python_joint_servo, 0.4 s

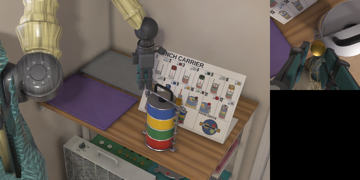R joints 135 5 -65 136 -110 41 -27, 311 -602 1130, 1 -1 -100, -100 7 -1, 31. Torso joints 815. Base. Camera -882 -269 1985, 79 -20 -59, -23 -97 2
arm.servo_j([2.358, 0.095, -1.131, 2.366, -1.925, 0.712, -0.472])
arm.gripper.move(0.031)
torso.move(0.815)
base.move(0.000, 0.000, 0.000)

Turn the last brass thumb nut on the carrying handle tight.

arm.servo_j([2.366, 0.094, -1.127, 2.369, -1.933, 0.698, -0.553])
arm.gripper.move(0.022)
base.move(0.000, 0.000, 0.001)
